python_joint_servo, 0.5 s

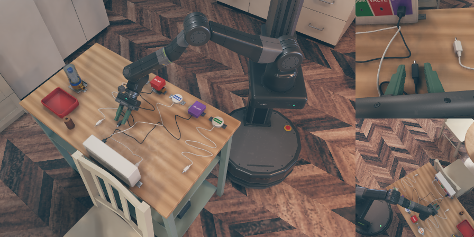R joints 81 72 45 66 46 85, 303 -749 24, 72 -38 -58, -46 -89 0, 32. Torso joints 473. Base. Camera 1110 -335 1202, -57 -10 -81, -8 99 -6
arm.servo_j([1.408, 1.258, 0.778, 1.151, 0.796, 1.485])
arm.gripper.move(0.032)
torso.move(0.473)
base.move(0.000, 0.000, 0.000)

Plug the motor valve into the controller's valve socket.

arm.servo_j([1.403, 1.274, 0.762, 1.150, 0.791, 1.489])
